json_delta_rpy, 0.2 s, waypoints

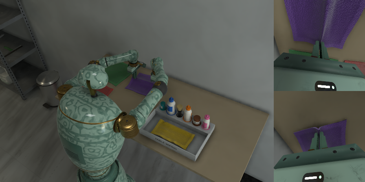R 665 -77 49, 1 0 -100, -100 -2 -1, 6. L 659 127 49, 0 2 -100, -100 0 0, 5. Base. Camera -522 -856 1379, 55 46 -70, 57 -81 -8

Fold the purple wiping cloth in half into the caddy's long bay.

{"right": {"position": {"x": -4.2, "y": 0.1, "z": 30.2}, "rotation": {"roll": -0.1, "pitch": 0.1, "yaw": 0.0}, "grip": 0.06}, "left": {"position": {"x": -4.2, "y": 0.1, "z": 29.2}, "rotation": {"roll": -0.3, "pitch": 0.1, "yaw": 0.1}, "grip": 0.06}, "base": {"forward": 0.2, "left": 0.4, "turn_left": 0.0}}
